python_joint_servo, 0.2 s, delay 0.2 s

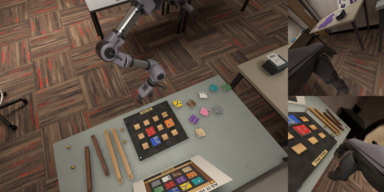R joints -58 54 122 21 -92 167, 74 -526 86, 0 0 -100, -68 -73 0, 54, tips 15 12 124, 24 81 125, 5 81 125, -11 40 66, -27 38 59. L joints -50 21 135 1 -47 20, 230 320 121, 0 0 -100, -100 0 0, 96, tips 15 12 123, 26 -105 124, 5 -106 125, -16 -106 122, -40 -102 103. Torso joints 577. Base. Camera 230 -1007 1031, -16 47 -87, 97 25 -5
right.servo_j([-1.021, 0.935, 2.130, 0.361, -1.605, 2.910])
right.gripper.move(0.054)
right.move_thumb(0.015, 0.012, 0.124)
right.move_index(0.024, 0.081, 0.125)
right.move_middle(0.005, 0.081, 0.125)
right.move_ring(-0.011, 0.040, 0.066)
right.move_little(-0.027, 0.038, 0.059)
left.servo_j([-0.875, 0.364, 2.351, 0.021, -0.823, 0.352])
left.gripper.move(0.096)
left.move_thumb(0.015, 0.012, 0.123)
left.move_index(0.026, -0.105, 0.124)
left.move_middle(0.005, -0.106, 0.125)
left.move_ring(-0.016, -0.106, 0.122)
left.move_little(-0.040, -0.102, 0.103)
torso.move(0.577)
base.move(0.000, 0.000, 0.000)

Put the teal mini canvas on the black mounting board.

right.servo_j([-0.972, 0.850, 2.128, 0.265, -1.643, 2.786])
right.gripper.move(0.062)
right.move_thumb(0.015, 0.008, 0.124)
right.move_index(0.024, 0.085, 0.125)
right.move_middle(0.005, 0.085, 0.125)
right.move_ring(-0.011, 0.040, 0.065)
left.servo_j([-0.877, 0.369, 2.351, 0.020, -0.822, 0.357])
